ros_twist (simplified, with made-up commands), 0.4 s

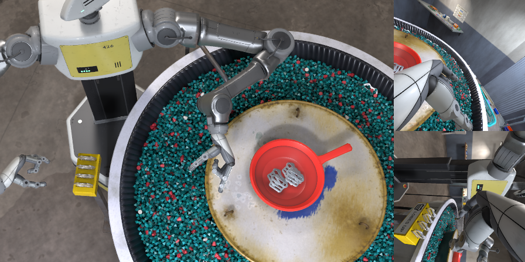R 443 -242 262, 16 80 -58, -95 29 14, 39, tips 12 13 134, 16 89 135, 7 47 80, -11 44 71. L 597 274 373, 58 -69 -44, -69 -70 18, 69, tips 9 8 133, 16 -106 136, 6 -47 80, -11 -43 71. Base. Camera 1008 78 1885, -35 12 -93, 20 98 5

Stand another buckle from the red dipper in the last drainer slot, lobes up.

finished: true
